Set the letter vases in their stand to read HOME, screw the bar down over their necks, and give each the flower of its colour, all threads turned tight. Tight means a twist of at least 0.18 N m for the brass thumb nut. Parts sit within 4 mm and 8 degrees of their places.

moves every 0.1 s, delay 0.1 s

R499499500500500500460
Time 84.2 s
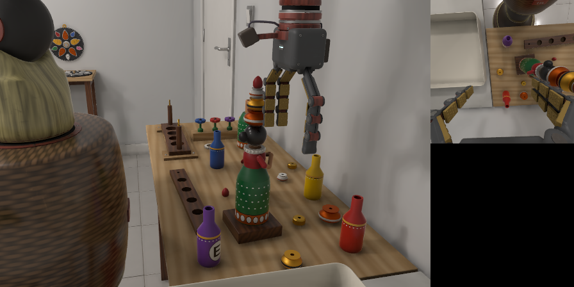C519 R532549399500600500480500598132e455410411

R495500497500499500460
R489501493500499500460
R479504490500496500500
R469508487500493500460
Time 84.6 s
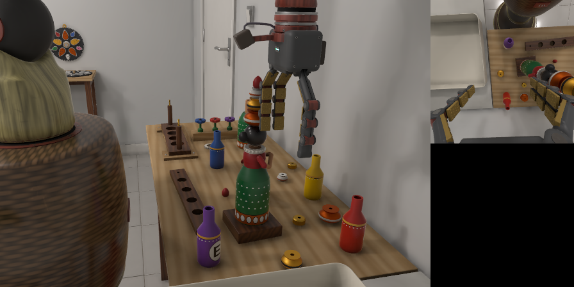C519 R528551397500600500477500597120e452409410

R461513491500489500460
R457517497500483500460
R455520505500480500460
R456522511499480500460
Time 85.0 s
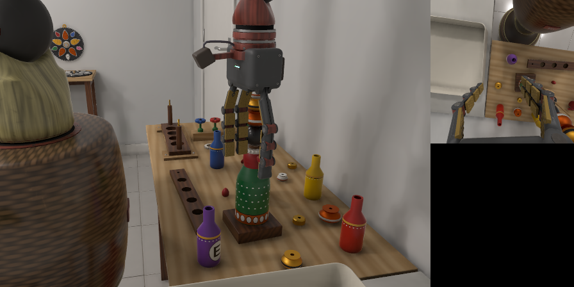C519 R510558395501600501455500589092e445408410

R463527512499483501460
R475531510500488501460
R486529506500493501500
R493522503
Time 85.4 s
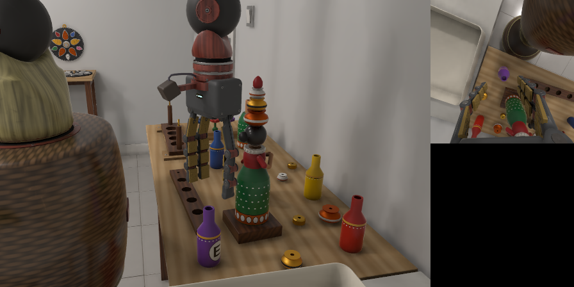C519 R499571400500600500438500579067e448411410

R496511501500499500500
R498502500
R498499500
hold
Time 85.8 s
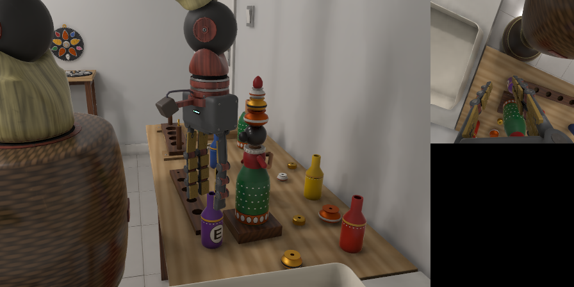C519 R498575400500600500438500578050e450413409

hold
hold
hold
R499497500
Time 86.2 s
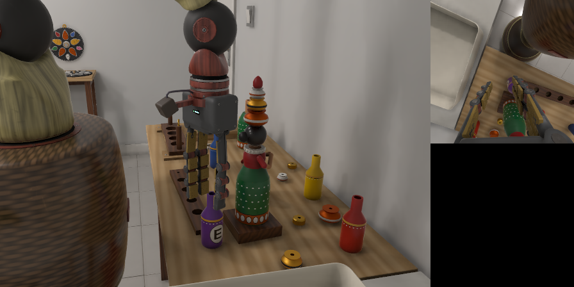C519 R498575400500600500438500578050e450413409

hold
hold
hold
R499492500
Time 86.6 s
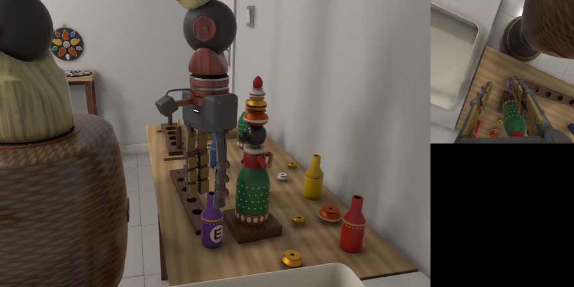C519 R498574400500600500438500578050e450413410

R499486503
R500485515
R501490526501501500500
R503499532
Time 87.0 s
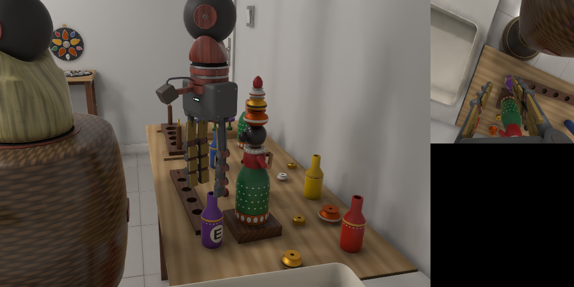C519 R498570406500600500438500579050e446410413

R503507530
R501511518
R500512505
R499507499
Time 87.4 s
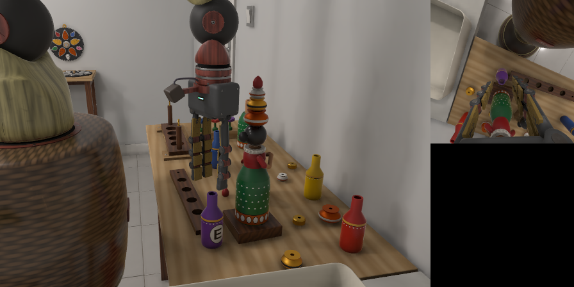C519 R499574415499600500438500579050e450412416

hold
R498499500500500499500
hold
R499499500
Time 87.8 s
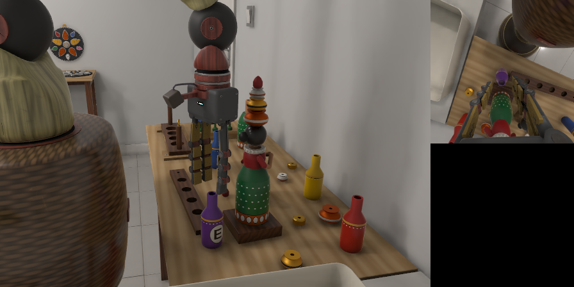C519 R499575414500600500438500579050e450413416

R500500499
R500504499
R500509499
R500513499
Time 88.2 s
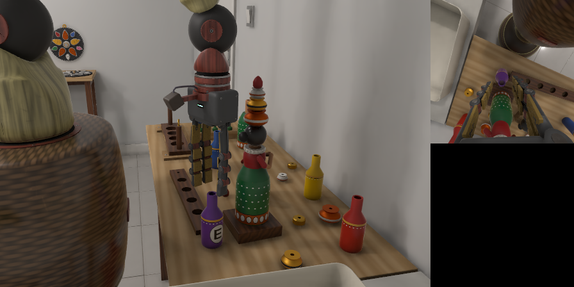C519 R499577414500600500438500579050e453414416

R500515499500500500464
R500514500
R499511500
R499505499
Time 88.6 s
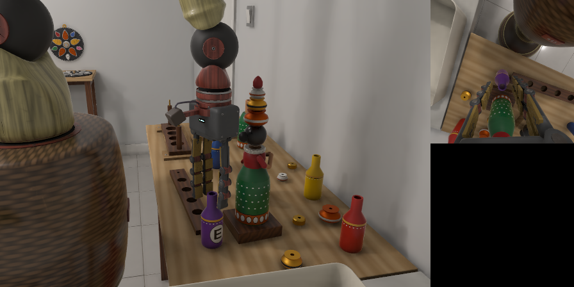C519 R500584414500600500438500579048e458418415

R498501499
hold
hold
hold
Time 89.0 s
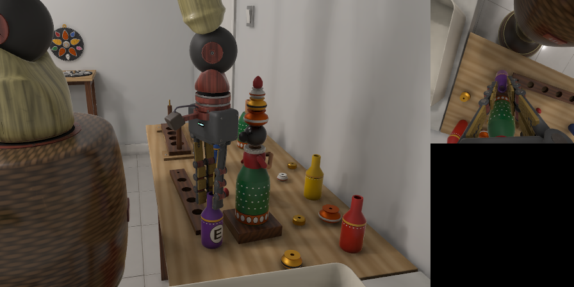C519 R499584414500600500438500579020e459418415

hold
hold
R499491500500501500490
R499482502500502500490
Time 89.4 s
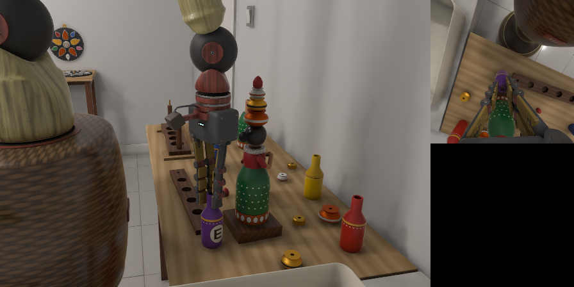C519 R499583414500600500439500579020e458418415

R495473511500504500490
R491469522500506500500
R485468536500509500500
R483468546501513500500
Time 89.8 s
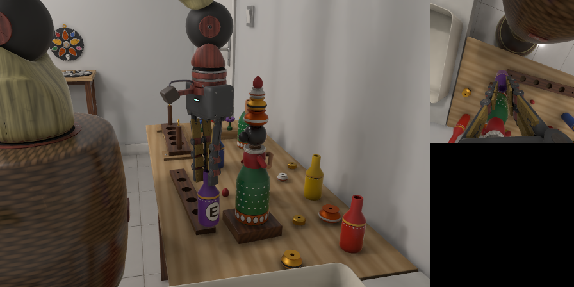C519 R496571424500600499447501584019e445410420

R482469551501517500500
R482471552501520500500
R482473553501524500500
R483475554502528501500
